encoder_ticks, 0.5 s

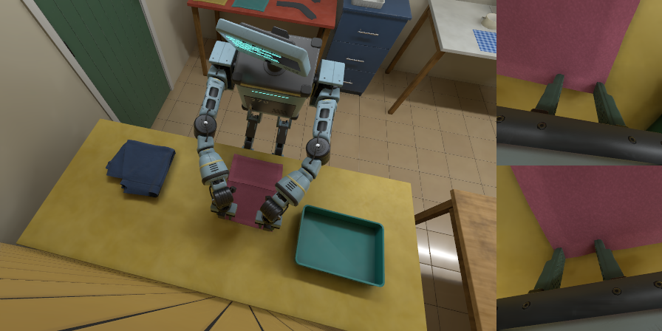R joints 110 3 -104 39 94 -72 37, 672 -88 16, 9 0 -100, 0 100 0, 44. L joints 111 5 -107 39 97 -71 35, 676 115 16, 8 1 -100, 0 100 1, 44. Torso joints 408. Base. Camera 962 65 1126, -46 -9 -88, -23 97 3
3297,2082,869,2491,3113,1232,2465,44,3312,2105,826,2492,3157,1242,2441,44,408,0,0,2048

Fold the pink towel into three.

3292,2070,869,2469,3113,1228,2455,39,3308,2104,829,2484,3160,1243,2434,38,407,0,0,2048
